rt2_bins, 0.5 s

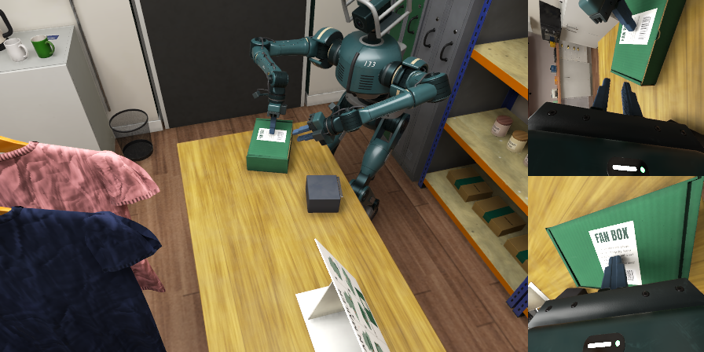R 546 -91 892, 33 13 -94, -76 -55 -34, 0. L 590 81 988, 32 -79 -53, -30 45 -84, 22. Base. Camera 1473 777 1884, -51 -50 -70, -69 72 -2

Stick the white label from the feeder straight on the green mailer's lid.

0 113 150 135 128 128 128 255 128 128 128 128 128 128 204 128 128 128
